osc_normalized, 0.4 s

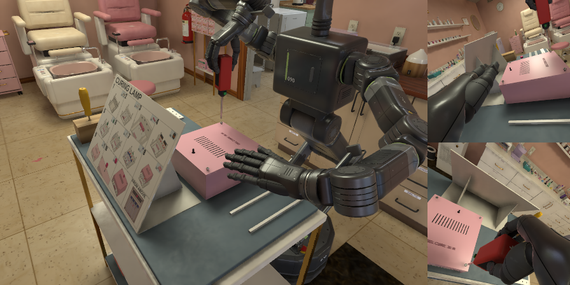R 416 -56 309, 1 1 -100, 98 -21 1, 36, tips 14 21 124, 20 72 125, 4 72 125, -13 70 121, -28 67 109. L 566 294 148, -14 -50 -85, -38 82 -42, 30, tips 55 -104 74, 27 -144 97, 4 -154 102, -18 -145 98, -40 -122 85. Base. Camera 975 626 577, -52 -67 -53, -80 60 2

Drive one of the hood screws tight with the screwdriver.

[-0.001, 0.007, -0.044, 0.000, 0.000, 0.000, 0.56, 0.000, 0.000, 0.000, 0.000, 0.000, 0.000, 0.000, 0.000, 0.000, 0.000, 0.000, 0.000, 0.000, 0.000, 0.000, 0.000, 0.000, 0.000, 0.000, 0.000, 0.000, 0.37, 0.000, 0.000, 0.000, 0.000, 0.000, 0.000, 0.000, 0.000, 0.000, 0.000, 0.000, 0.000, 0.000, 0.000, 0.000, 0.000, 0.000, 0.000]
